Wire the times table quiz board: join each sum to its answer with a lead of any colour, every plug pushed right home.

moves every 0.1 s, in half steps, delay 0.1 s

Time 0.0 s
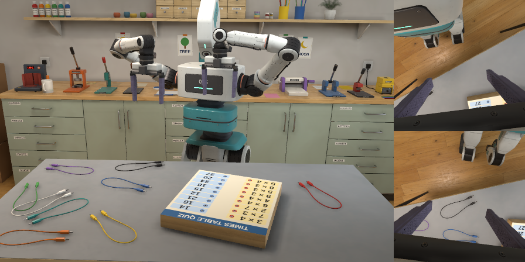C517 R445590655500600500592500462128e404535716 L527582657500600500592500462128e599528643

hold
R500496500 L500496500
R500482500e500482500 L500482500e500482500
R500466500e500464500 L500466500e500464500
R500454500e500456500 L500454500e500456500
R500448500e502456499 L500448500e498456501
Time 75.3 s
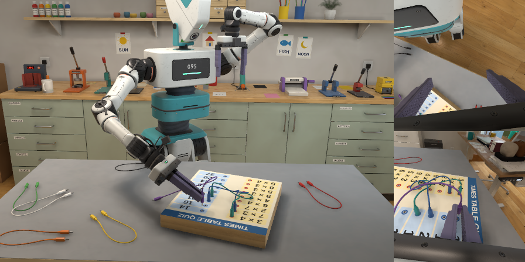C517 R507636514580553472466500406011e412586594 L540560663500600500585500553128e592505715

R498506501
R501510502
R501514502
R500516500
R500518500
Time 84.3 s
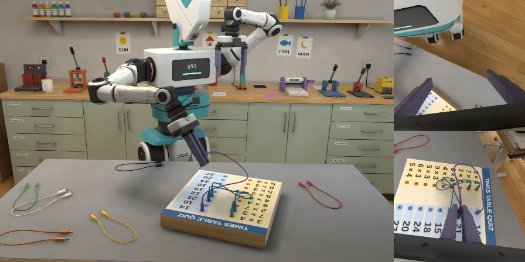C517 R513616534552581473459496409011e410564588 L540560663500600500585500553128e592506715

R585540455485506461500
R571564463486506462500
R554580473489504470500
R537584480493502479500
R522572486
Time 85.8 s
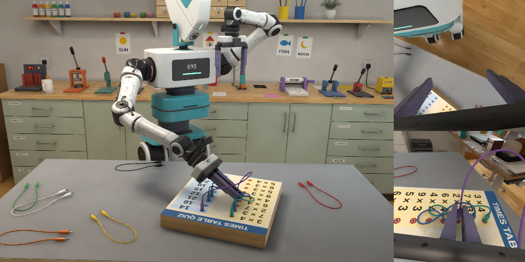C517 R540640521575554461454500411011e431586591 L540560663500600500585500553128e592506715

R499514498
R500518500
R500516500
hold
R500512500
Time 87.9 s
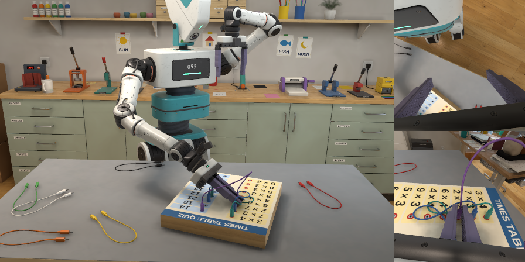C517 R539644521575554462454500411011e432588592 L540560663500600500585500553128e592506715

hold
hold
R498498501500500500510
hold
hold
hold
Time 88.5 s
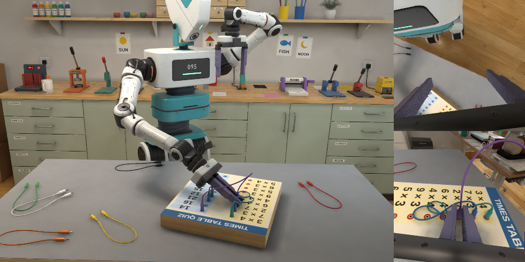C517 R539644521575554462454500411021e432588592 L540559663500600500585500553128e592506715

hold
R503500501
R503500501
hold
R500502500
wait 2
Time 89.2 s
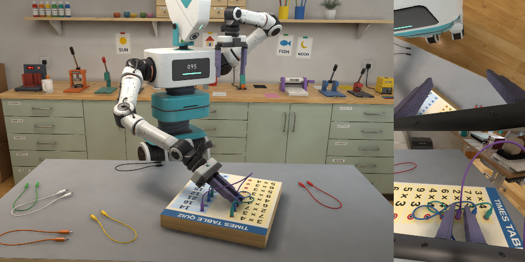C517 R539644521575555462454500411021e432588592 L540560663500600500585500553128e592506715

hold
hold
hold
R503500501
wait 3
R493494505
R484484509
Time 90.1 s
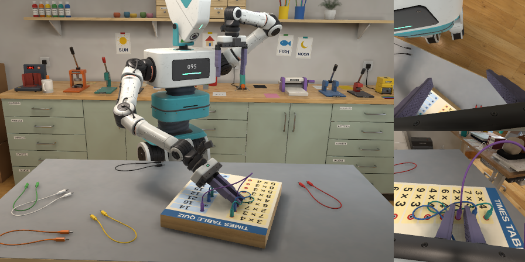C517 R539644521575555462454500411021e432588592 L540560663500600500585500553128e592506715

R472470512
R464454518502502499507
R456438523507504501500
R448428527516508502500
R435434532525514502500
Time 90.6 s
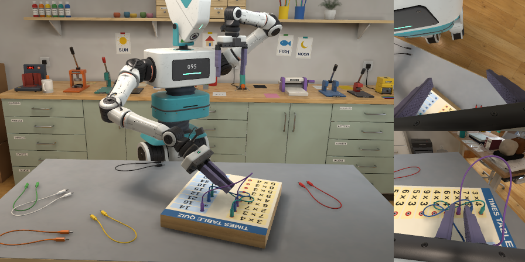C517 R530632526573556462452503412021e419582590 L540560663500600500585500553128e592506715

R420450541534520503500e425458508
R404472545537524504500e419456515
R396492547537526504500
R390506543537528504500
R386512538537528504500
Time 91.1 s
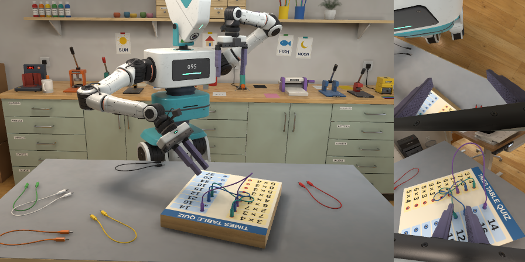C517 R502623539562570466432528433028e393570596 L540560663500600500585500553128e592506715

R384518530537528506500
R383524522535530507500
R383524516534532507500
R382522514532532508500
R381520512530534509500
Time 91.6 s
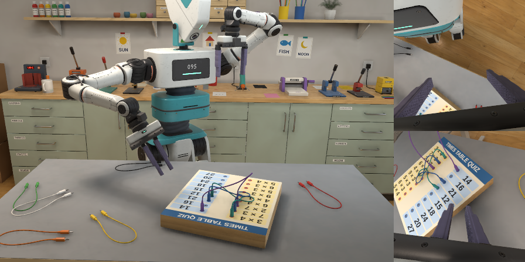C517 R470628545549583474415541467028e377562607 L540560663500600500585500553128e592506715

R381522512528534510500
R381524512527534508500
R382522509525536509500
R382522509524536511500
R383522511523536512500
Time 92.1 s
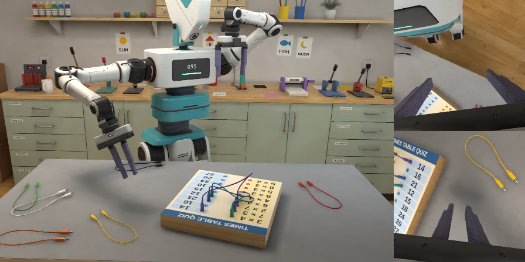C517 R437634548535592482407537508028e367555618 L540560663500600500585500553128e592506715

R381522512523538512500
R380522510521538513500
R382520509519538514500
R383522511517540514500
R383522511515540515500
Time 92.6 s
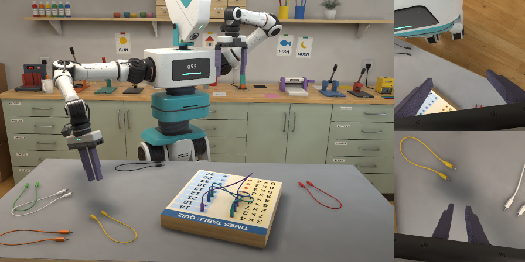C517 R407639551520597489413523544028e364551623 L540560663500600500585500553128e592506715

R381522512516538517500
R382520509513538516500
R385520510511538515500e496506502
R393520509508530514500
R409516506505522511500
